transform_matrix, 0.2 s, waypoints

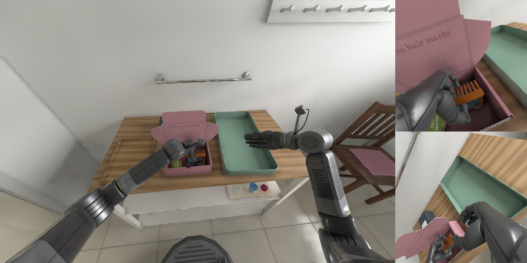R 470 -263 221, 35 89 -29, 61 -45 -65, 37, tips 15 21 124, 21 73 125, 4 73 125, -12 74 122, -28 76 109. L 507 -32 69, 0 -36 -93, -100 -1 0, 27, tips 16 -19 107, 16 -76 108, 6 -45 63, -10 -43 56, -22 -41 51. Base. Head -5 42. Camera 87 -9 632, 72 -6 -69, -9 -100 0
right matrix: 0.712 0.607 0.352 0.470 -0.054 -0.452 0.890 -0.263 0.700 -0.653 -0.289 0.221; gripper: 0.037; thumb: 0.015 0.021 0.124; index: 0.021 0.073 0.125; middle: 0.004 0.073 0.125; ring: -0.012 0.074 0.122; little: -0.028 0.076 0.109
left matrix: 0.009 -1.000 0.003 0.507 -0.932 -0.010 -0.361 -0.032 0.361 0.001 -0.933 0.069; gripper: 0.027; thumb: 0.016 -0.019 0.107; index: 0.016 -0.076 0.108; middle: 0.006 -0.045 0.063; ring: -0.010 -0.043 0.056; little: -0.022 -0.041 0.051
base: 0.000 0.000 0.000
head: -0.087 0.732

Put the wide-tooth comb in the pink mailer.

right matrix: 0.711 0.608 0.352 0.470 -0.053 -0.453 0.890 -0.263 0.701 -0.652 -0.290 0.221; gripper: 0.038; thumb: 0.015 0.020 0.124
left matrix: 0.009 -1.000 0.006 0.508 -0.932 -0.011 -0.362 -0.032 0.362 -0.002 -0.932 0.054; gripper: 0.011; thumb: 0.017 -0.024 0.106; index: 0.017 -0.071 0.106; ring: -0.010 -0.044 0.055; little: -0.021 -0.041 0.051
head: -0.089 0.730
